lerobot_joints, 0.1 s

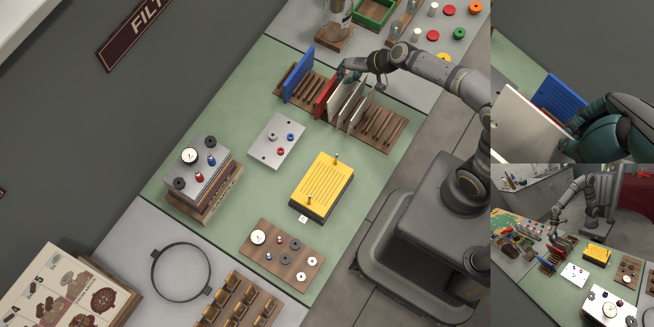R joints 18 3 -3 115 51 30 -57, 507 -79 927, 14 17 -97, 99 0 15, 0, tips 14 38 102, 19 50 105, 4 49 106. Torso joints 430. Base. Camera 220 682 2215, 28 -28 -92, -83 -56 -8
{"j1.pos": 18.1, "j2.pos": 3.5, "j3.pos": -3.5, "j4.pos": 114.8, "j5.pos": 50.9, "j6.pos": 30.3, "j7.pos": -56.7, "grip.pos": 0, "thumb_x.pos": 14.4, "thumb_y.pos": 38.2, "thumb_z.pos": 102.0, "index_x.pos": 18.9, "index_y.pos": 49.7, "index_z.pos": 105.1, "middle_x.pos": 4.3, "middle_y.pos": 48.8, "middle_z.pos": 105.8, "t1.pos": 429.8, "forward.pos": 0.0, "left.pos": 0.0, "turn_left.pos": 0.0}

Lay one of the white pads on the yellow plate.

{"j1.pos": 17.2, "j2.pos": -1.2, "j3.pos": -3.9, "j4.pos": 107.0, "j5.pos": 37.4, "j6.pos": 39.1, "j7.pos": -42.0, "grip.pos": 0, "thumb_x.pos": 15.1, "thumb_y.pos": 50.3, "thumb_z.pos": 96.2, "index_x.pos": 18.1, "index_y.pos": 42.6, "index_z.pos": 102.7, "middle_x.pos": 4.3, "middle_y.pos": 42.2, "middle_z.pos": 102.9, "t1.pos": 429.8, "forward.pos": -0.1, "left.pos": 0.1, "turn_left.pos": 0.0}
